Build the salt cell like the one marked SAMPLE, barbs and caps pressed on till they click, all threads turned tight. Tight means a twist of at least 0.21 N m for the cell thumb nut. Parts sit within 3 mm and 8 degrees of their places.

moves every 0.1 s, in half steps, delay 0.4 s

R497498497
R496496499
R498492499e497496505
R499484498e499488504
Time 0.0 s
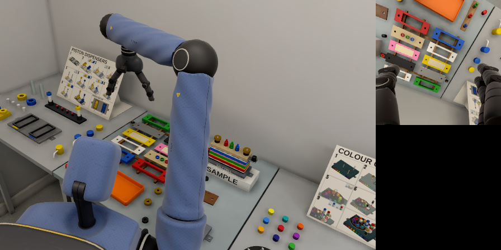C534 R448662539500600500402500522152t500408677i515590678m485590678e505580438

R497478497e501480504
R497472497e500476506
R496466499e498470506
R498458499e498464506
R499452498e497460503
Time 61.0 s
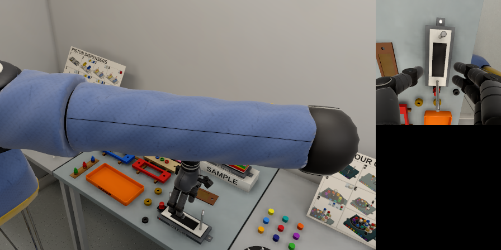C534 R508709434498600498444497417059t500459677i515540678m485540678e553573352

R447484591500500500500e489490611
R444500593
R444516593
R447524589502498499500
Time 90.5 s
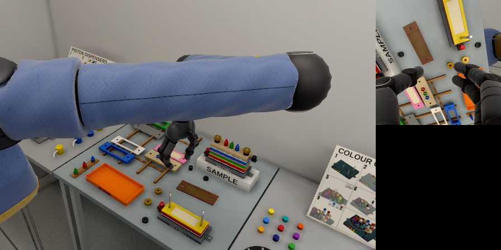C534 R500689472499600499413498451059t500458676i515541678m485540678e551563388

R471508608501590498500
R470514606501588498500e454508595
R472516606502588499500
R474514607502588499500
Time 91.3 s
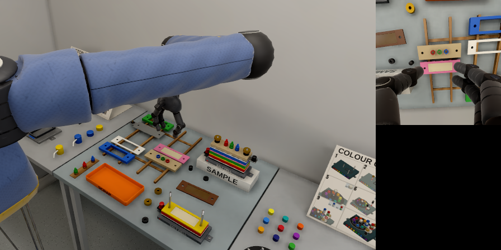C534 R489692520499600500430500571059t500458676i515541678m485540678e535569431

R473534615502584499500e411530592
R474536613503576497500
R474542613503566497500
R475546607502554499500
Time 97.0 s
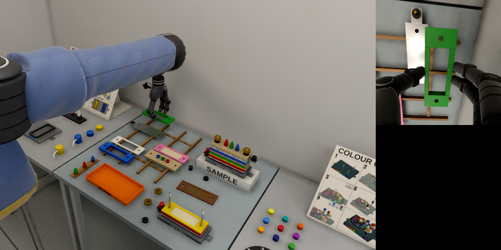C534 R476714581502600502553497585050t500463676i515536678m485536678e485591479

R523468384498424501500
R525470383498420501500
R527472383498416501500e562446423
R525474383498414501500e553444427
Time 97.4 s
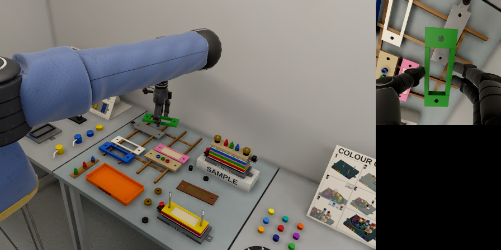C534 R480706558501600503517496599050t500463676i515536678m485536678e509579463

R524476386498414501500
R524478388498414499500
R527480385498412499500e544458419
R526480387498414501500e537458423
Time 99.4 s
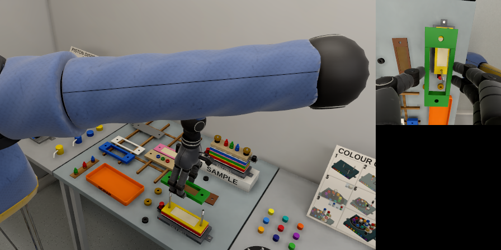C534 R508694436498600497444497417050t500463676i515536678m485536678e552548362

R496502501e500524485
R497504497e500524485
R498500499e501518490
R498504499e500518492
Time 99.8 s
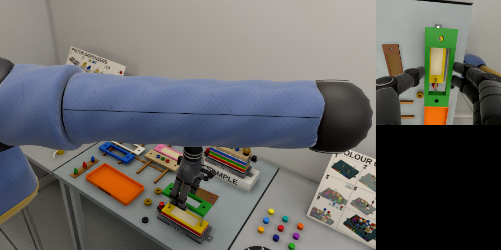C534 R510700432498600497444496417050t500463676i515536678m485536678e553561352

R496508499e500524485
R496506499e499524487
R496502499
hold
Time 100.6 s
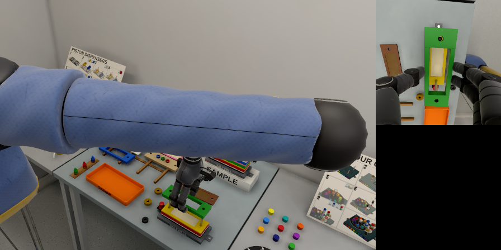C534 R509703432498600497444496417050t500463676i515536678m485536678e553569349

R499506498
R497508497
R496510499
R496510499
R496508499
R496506499
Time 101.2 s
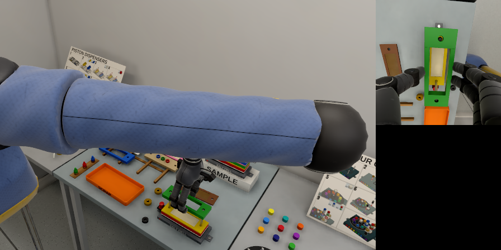C534 R510704432498600497444497417050t500463676i515536678m485536678e553569348

R496506499
R496506499
hold
hold
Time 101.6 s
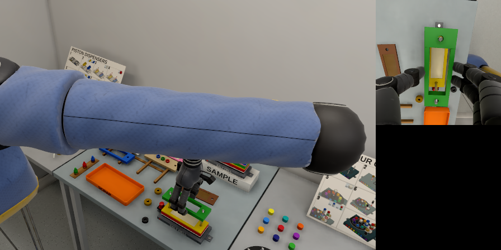C534 R510706432498600498444497417050t500463676i515536678m485536678e553570349

R496502501
R496498501
R496498501
hold
R496496499
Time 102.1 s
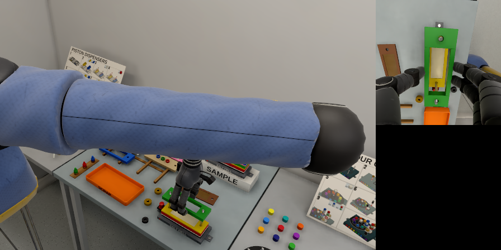C534 R510706432498600498444497417050t500463676i515536678m485536678e553571349

R496500499
R496502499
R496502499
hold
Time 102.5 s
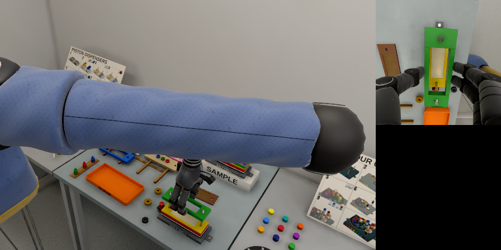C534 R509707432498600498444497417050t500463676i515536678m485536678e553571349

hold
R498498499
hold
hold
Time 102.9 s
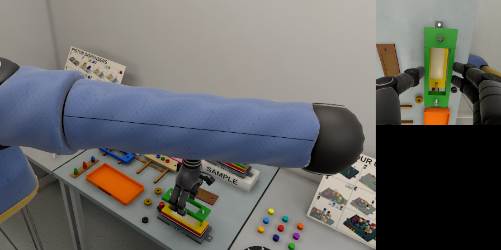C534 R509708432498600498444497417050t500463676i515536678m485536678e553571350

hold
R496496501
hold
R498496501
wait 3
R496510499
R496522499
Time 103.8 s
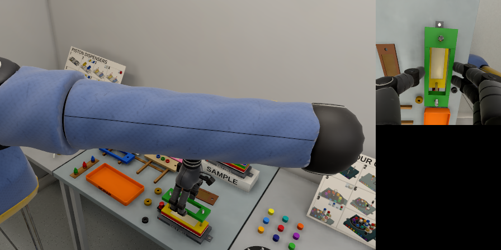C534 R509708432498600498444497417050t500463676i515536678m485536678e553571350

R498534499
R498538501e502514507
R496540499
R496534499
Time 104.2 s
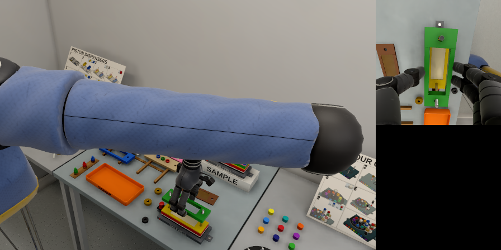C534 R509710432498600497444497417050t500463676i515536678m485536678e553572350

R498524499
R498516499502500501500
hold
R496500499t500515496i500488497m500488497
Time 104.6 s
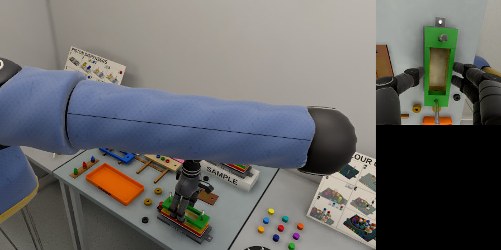C534 R509718432498600497444497417050t500463676i515536678m485536678e553575353

Rt500505499i500496499m500496499
Rt500499500i500501500m500501500
Rt500498500i500502500m500502500
Rt500497500i500503500m500503500
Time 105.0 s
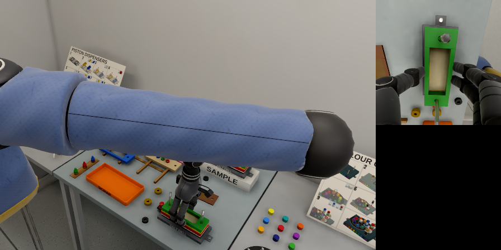C534 R510721432498600498444497417050t500463676i515536678m485536678e553577354

hold
Rt500498500m500502500
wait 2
Rt500499500
Ri500501500
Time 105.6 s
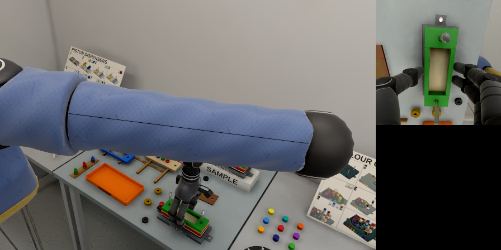C534 R509722432498600498444497417057t500459676i515539678m485540678e553577354

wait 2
R498478499
R498454501
R495428509
R492416523e502462501
R490414545e501456527
R488420567
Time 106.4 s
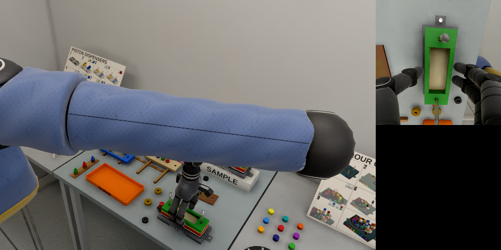C534 R510719432498600498444497417059t500458676i515540678m485540678e553577353

R483438587
R481458594499498498500
R481472603501498498500e494482600
R480484604e490486599
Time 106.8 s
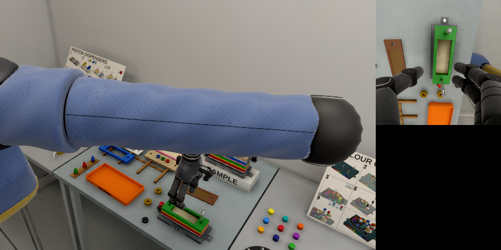C534 R508702439498600499444498417059t500458676i515540678m485540678e553569354

R478496604
R478504604502500499500
R480510606
R481518603
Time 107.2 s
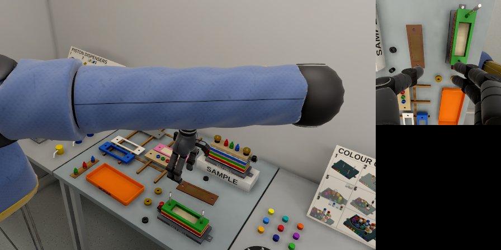C534 R505694460498600498445498417059t500458676i515540678m485540678e553564373

R478522604502498499500e470516598
R481526601e467518593
R482530599e466522588
R480536598502500499500
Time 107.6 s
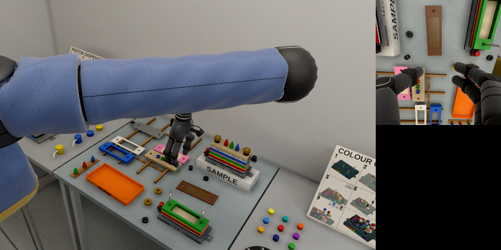C534 R502696483499600499445498417059t500458676i515540678m485540678e549564395

R481542594
R482552590
R487554581
R486556567
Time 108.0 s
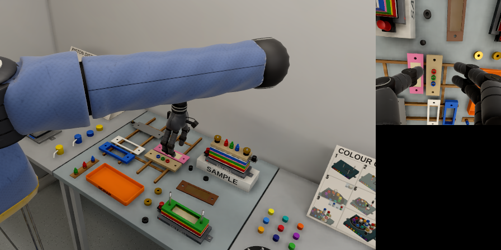C534 R498703505499600499445498416059t500458676i515540678m485540678e542568417

R490550545
R494538521
R498520506
hold
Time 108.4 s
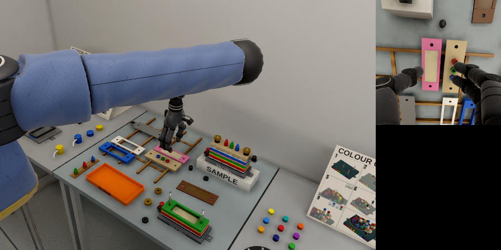C534 R496714523499600499445498416059t500458676i515540678m485540678e532576434

hold
hold
R502510507500498500500
R508524515498498501500
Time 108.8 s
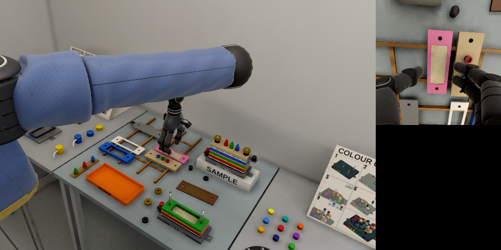C534 R495721528499600499445499416059t500458676i515540678m485540678e528582440

R507530512
R504524507
R499512498
R494502490
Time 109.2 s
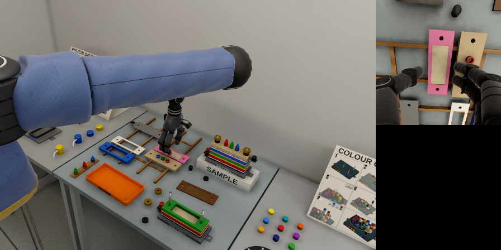C534 R495723529499600499446499416059t500458676i515540678m485540678e527582441

R493500488
R490498489
R490498489m500502501
R490498489i500502501
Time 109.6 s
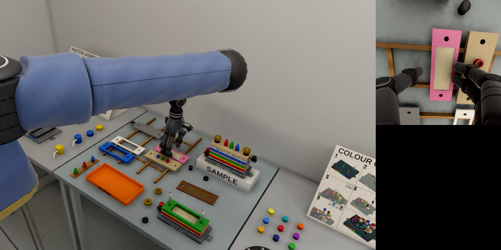C534 R496728530499600498446498416059t500458676i515540678m485540678e525586443

R492498490m500503501
R492498492
R497500497i500502501m500504501
R499500504
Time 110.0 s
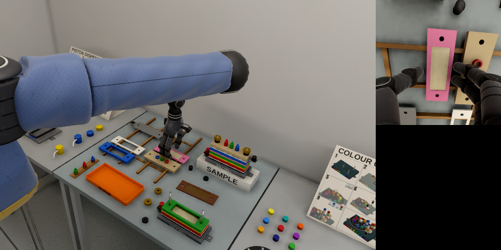C534 R495728528499600498446498416058t500458676i515539677m485539678e526586442

R499502504i500502500
R498504501i500502500m500503500
R500508500
R498510499
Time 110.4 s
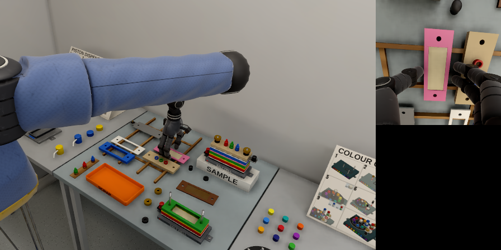C534 R495728527499600498446498416059t500458676i515540678m485540678e527586441

R498510499
R497510497m500504500
R497508497
hold
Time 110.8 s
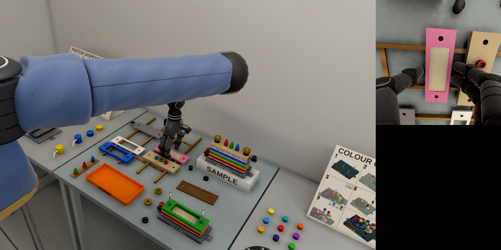C534 R495729528499600498446498416059t500458676i515540678m485540678e526587442

Rm500506500
Rm500506501
Ri500504500
R497498497
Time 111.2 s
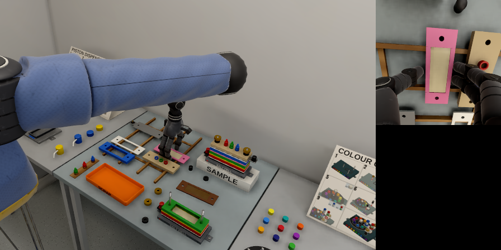C534 R495730528498600497446497416058t500458676i515539678m485539678e526588442

R497494495m500506501
R495488495m500506501
R495486497i500499500m500504501
R495490497
Ri500498500m500501500
Rm500499500
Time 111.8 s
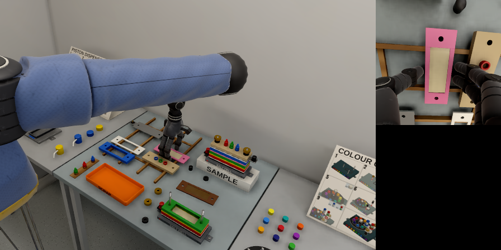C534 R495730528498600498446497416062t500458676i515542678m485542678e526588442

R498500501
R499504502m500497499
R501508502m500497499
R499508502m500497499
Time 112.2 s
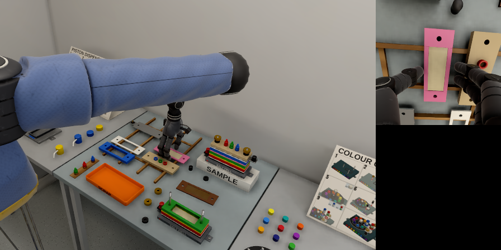C534 R495728527499600498446498416062t500458676i515541678m485545679e527587441

R498506501m500498500
hold
hold
hold
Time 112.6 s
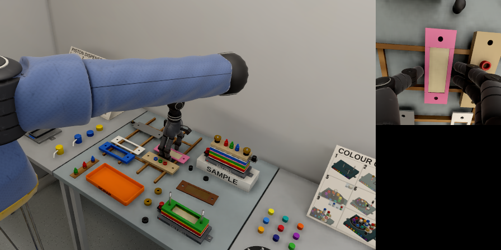C534 R495730528499600498446498416061t500458676i515541678m485542678e526588442

hold
Rt500504500i500496500m500496500
Rt500505500i500495500m500495500
Ri500495500m500495500
Rt500499500i500495500m500499500
R498498499t500502500i500498500m500498500
Rt500507499i500496499m500496499
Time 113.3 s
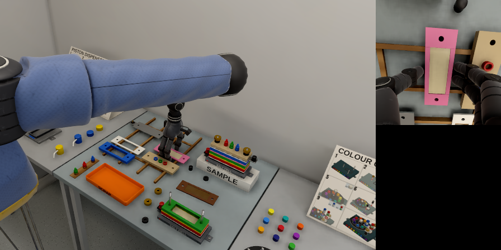C534 R495731528499600498446498416058t500459676i515540678m485540678e526589442

Rt500511498i500495499m500493499
R496498499t500511498i500494499
Rt500511498i500492499m500492499
hold
R498496499i500492498m500491498
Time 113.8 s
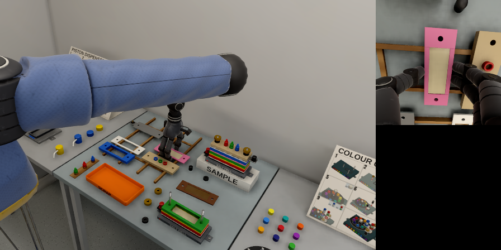C534 R495731528499600498446498416052t500462677i515537678m485536678e526589442

R498488499
R498480499
R496470499
R497464497
R498464499
R498472499
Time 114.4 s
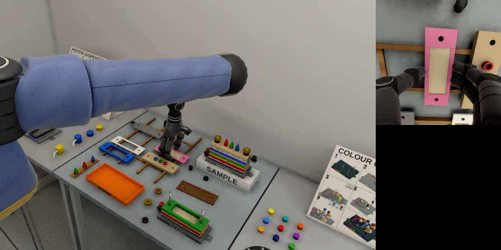C534 R495730528499600498446498416051t500463677i515536678m485536678e526588442

R496484501
hold
hold
R498496499
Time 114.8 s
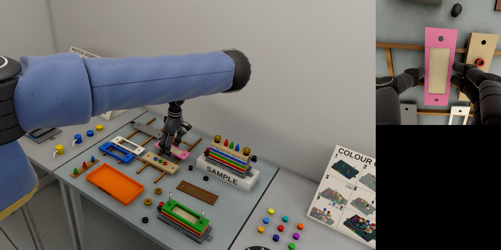C534 R495724528499600499446498416051t500463677i515536678m485536678e527585440

hold
hold
R498478491
R499460479
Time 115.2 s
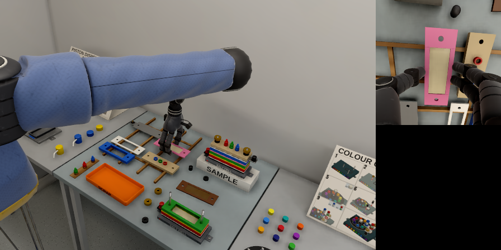C534 R495722528499600498446498416051t500463677i515536678m485536678e528584440

R505446458
R508444432
R510444416
R513450406
R514456400498502501500
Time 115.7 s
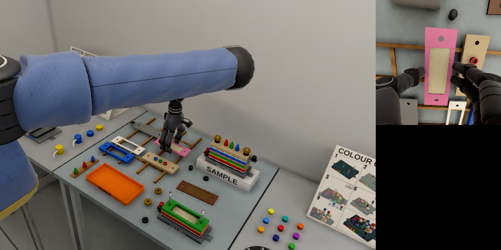C534 R495718527499600499446498416051t500463677i515536678m485536678e529581438

R514458400
R513464398
R513466398
R513468396
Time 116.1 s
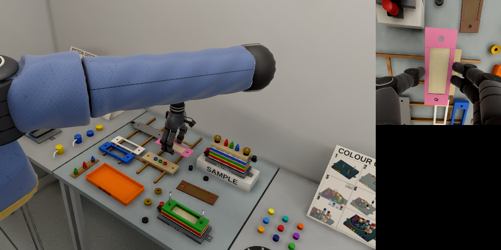C534 R498707510499600499446499416051t500463677i515536678m485536678e539574423

R514472394e527484400
R514476392e524484395
R514478394498502499500e521490392
R513478396e517494389
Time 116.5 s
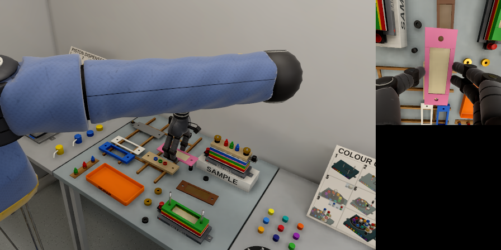C534 R501700488499600499445499416051t500463677i515536678m485536678e547570402

R511486395e510502393
R514494394e505506388
R514500394e502506383
R512510408
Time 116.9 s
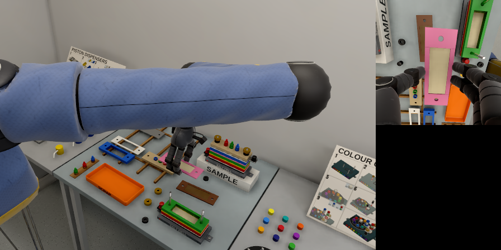C534 R505694466499600500445499417051t500463677i515536678m485536678e552567379

R510526422
R505538452
R500532484500500500500
R498522499
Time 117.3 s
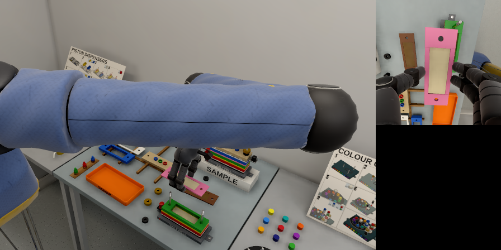C534 R508693443499600499445499417051t500463677i515536678m485536678e553567356

R498510501
R496504499
R497504497
R496504499
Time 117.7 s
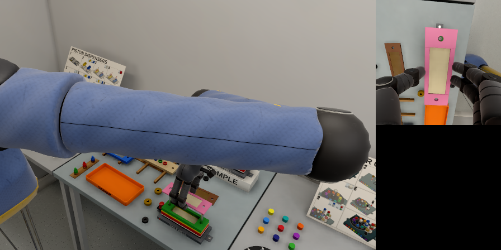C534 R510700432499600499445498417051t500463677i515536678m485536678e553571345

R496504499
R498504501
R498504501
hold
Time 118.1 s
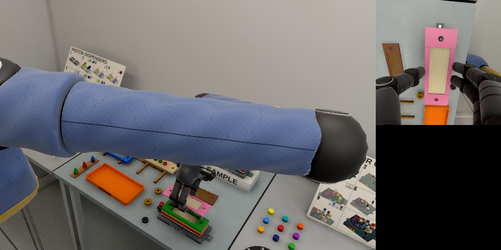C534 R510703432499600499445498417051t500463677i515536678m485536678e553572346

hold
hold
R496502499
R498506499
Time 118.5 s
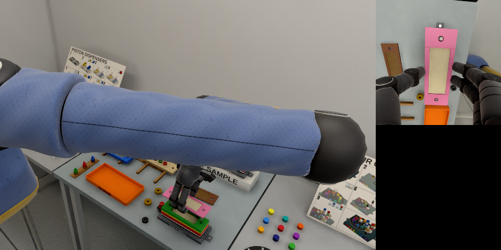C534 R510704432499600499445498417051t500463677i515536678m485536678e553573346

R498510499
R498510499
R496510499
R496508499
R496506499
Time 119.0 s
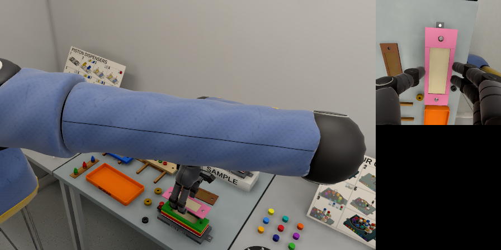C534 R510705432499600499445498417051t500463677i515536678m485536678e553573346

R496504499
hold
hold
hold
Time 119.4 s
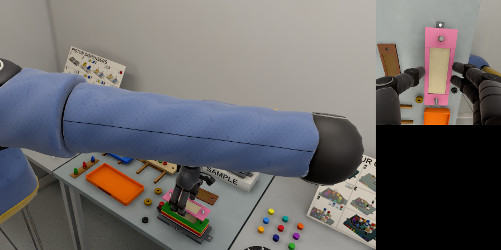C534 R510708432499600499445498417051t500463677i515536678m485536678e553574347

R496512499e499504504
R498526499e500508506
R498536499e501516504
R498536501e500516508
